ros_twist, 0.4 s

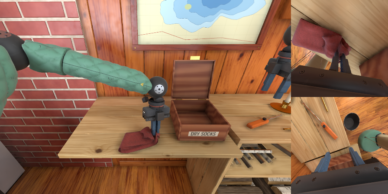R 571 -531 212, 0 0 -100, -98 19 0, 59. L 561 -69 22, -22 2 -97, 32 -94 -9, 8. Head -2 29. Camera 152 -9 434, 87 -3 -49, -4 -100 0

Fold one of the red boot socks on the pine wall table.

right_twist: {linear: {x: -0.002, y: -0.001, z: 0.001}, angular: {x: 0.00, y: 0.00, z: 0.00}}
right_gripper: {position: 0.059}
left_twist: {linear: {x: -0.025, y: 0.106, z: 0.108}, angular: {x: 0.06, y: -0.03, z: -0.02}}
left_gripper: {position: 0.006}
head: {pan: 0.00, tilt: 0.00}
